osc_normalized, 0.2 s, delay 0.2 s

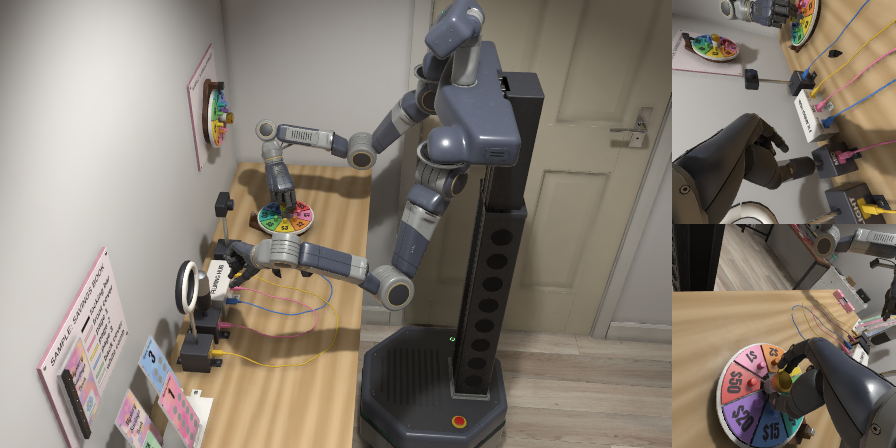R 513 -130 875, 0 0 -100, -45 89 0, 37, tips 16 21 124, 24 73 125, 7 73 125, -10 40 66, -22 39 59. L 580 346 993, 62 17 -77, -26 97 0, 8, tips 15 -30 124, 15 -63 126, 7 -44 74, -10 -40 66, -22 -40 59. Base. Camera 242 1578 2148, 5 -79 -62, -100 -7 1

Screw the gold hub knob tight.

[0.013, 0.005, 0.001, 0.000, 0.000, 0.000, 0.40, -0.003, 0.013, 0.000, 0.000, -0.012, 0.000, 0.000, -0.021, 0.000, 0.000, 0.000, 0.000, 0.000, 0.000, 0.000, 0.000, 0.000, 0.000, 0.000, 0.000, 0.000, 0.83, 0.000, 0.000, 0.000, 0.000, 0.000, 0.000, 0.000, 0.000, 0.000, 0.000, 0.000, 0.000, 0.000, 0.000, 0.000, 0.000, 0.000, 0.000]
